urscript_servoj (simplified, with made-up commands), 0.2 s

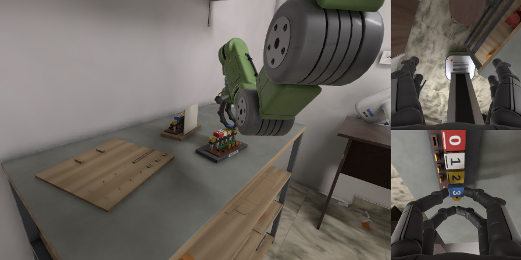R joints 76 4 27 86 117 139 84, 150 -646 97, -13 -17 -98, 81 -59 0, 21, tips 18 -18 146, 18 19 146, -18 5 141, -18 -5 141. L joints -18 -21 83 57 105 165 -148, 452 78 190, 0 0 -100, 0 -100 0, 126, tips 18 74 147, 18 -74 147, -18 -74 147, -18 74 147. Torso joints 809. Base. Camera 190 102 357, 13 -92 -37, -99 -16 6
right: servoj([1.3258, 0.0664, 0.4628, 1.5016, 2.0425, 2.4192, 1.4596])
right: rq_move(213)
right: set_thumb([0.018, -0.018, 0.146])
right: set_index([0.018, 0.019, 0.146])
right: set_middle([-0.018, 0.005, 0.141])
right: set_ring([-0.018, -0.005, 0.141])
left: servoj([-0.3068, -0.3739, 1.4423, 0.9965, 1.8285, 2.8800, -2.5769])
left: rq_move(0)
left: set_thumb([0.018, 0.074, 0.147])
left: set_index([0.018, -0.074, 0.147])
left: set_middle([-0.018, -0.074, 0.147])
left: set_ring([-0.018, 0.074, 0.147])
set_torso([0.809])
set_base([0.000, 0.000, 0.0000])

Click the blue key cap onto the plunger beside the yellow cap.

right: servoj([1.3252, 0.0691, 0.4467, 1.5028, 2.0599, 2.3971, 1.4779])
right: rq_move(242)
right: set_thumb([0.018, 0.014, 0.128])
right: set_index([0.018, -0.024, 0.118])
right: set_middle([-0.018, -0.023, 0.122])
right: set_ring([-0.018, 0.023, 0.122])
set_base([0.000, 0.000, 0.0001])
